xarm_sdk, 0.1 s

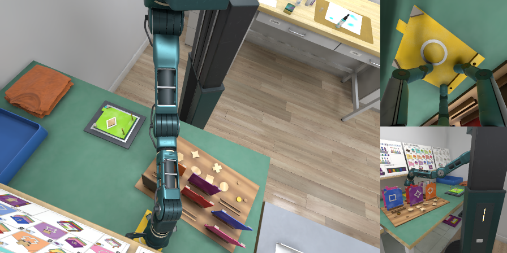R 217 594 17, -1 0 -100, -61 -80 0, 50, tips 0 -33 153, 28 16 152, -29 17 153. Base. Camera 216 558 863, -25 -39 -89, -95 26 15
arm.set_servo_cartesian([217.1, 594.2, 17.3, -180.0, 0.4, -37.3])
arm.set_gripper_position(287)
arm.move_thumb(0.0, -33.4, 152.6)
arm.move_index(28.0, 16.1, 152.2)
arm.move_middle(-29.5, 17.0, 152.6)
base.move(0.0, 0.0, 0.0)

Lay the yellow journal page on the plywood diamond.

arm.set_servo_cartesian([245.5, 571.0, 13.2, -180.0, -0.3, -45.0])
arm.set_gripper_position(286)
arm.move_thumb(0.0, -33.7, 152.6)
arm.move_index(28.9, 17.1, 152.7)
arm.move_middle(-28.2, 16.9, 152.8)
base.move(0.3, 0.0, 0.0)
